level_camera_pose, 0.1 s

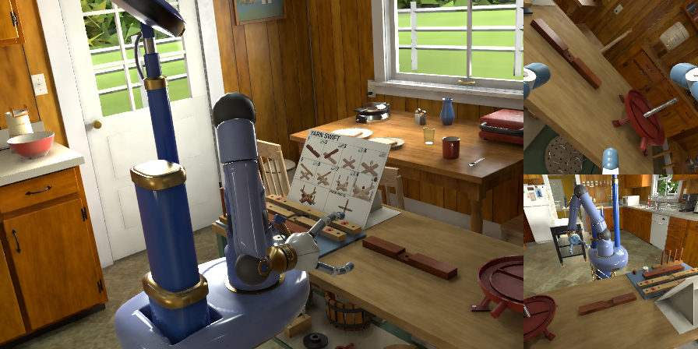R 106 584 1211, 72 16 67, 69 -28 -67, 118, tips 0 -68 147, 58 33 147, -58 33 147. Base. Camera 1617, -3 31 95, 99 11 0
R527646553572516567569472433118t500500500i500500500m500500500 B500500500

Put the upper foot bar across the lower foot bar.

R531650557561523576579477444103t500505500i491495500m509495500
